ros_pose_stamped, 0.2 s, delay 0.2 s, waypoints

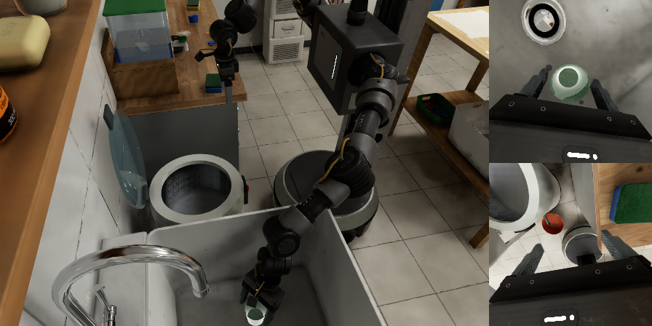R 525 52 376, 0 0 -100, 0 -100 0, 110. L 566 711 64, 27 19 -95, 57 -82 0, 82. Camera 665 1073 1050, -14 -69 -71, -98 20 -1
right_pose: {position: {x: 0.5251, y: 0.0523, z: 0.3761}, orientation: {x: 1.000, y: 0.000, z: 0.000, w: 0.001}}
right_gripper: {position: 0.1100}
left_pose: {position: {x: 0.5659, y: 0.7114, z: 0.0640}, orientation: {x: -0.941, y: -0.294, z: -0.158, w: 0.049}}
left_gripper: {position: 0.0822}

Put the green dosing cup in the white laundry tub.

right_pose: {position: {x: 0.5248, y: 0.0515, z: 0.3764}, orientation: {x: 1.000, y: 0.000, z: 0.000, w: 0.000}}
left_pose: {position: {x: 0.5662, y: 0.7118, z: 0.1521}, orientation: {x: -0.941, y: -0.294, z: -0.159, w: 0.049}}
